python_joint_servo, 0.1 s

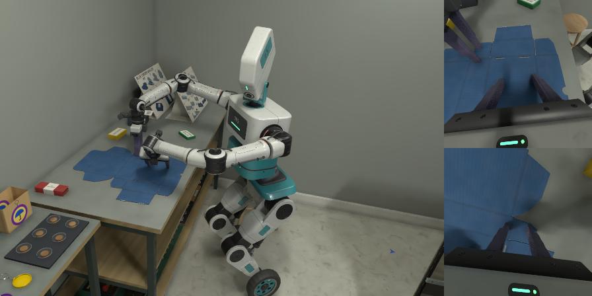R joints 108 35 -120 73 -70 77 55, 562 -264 815, 0 0 -100, -39 -92 0, 50. L joints 85 10 -91 62 -56 69 -69, 492 -97 820, -25 -59 -77, -92 39 0, 80. Torso joints 239. Base. Camera 790 1279 1663, -37 -81 -46, -92 37 9
right.servo_j([1.885, 0.605, -2.094, 1.272, -1.213, 1.336, 0.955])
right.gripper.move(0.050)
left.servo_j([1.489, 0.182, -1.587, 1.086, -0.983, 1.205, -1.207])
left.gripper.move(0.080)
torso.move(0.239)
base.move(0.000, 0.000, 0.000)

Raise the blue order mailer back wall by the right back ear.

right.servo_j([1.829, 0.534, -2.069, 1.137, -1.205, 1.349, 0.791])
left.servo_j([1.493, 0.225, -1.611, 1.190, -1.021, 1.091, -1.066])
torso.move(0.238)
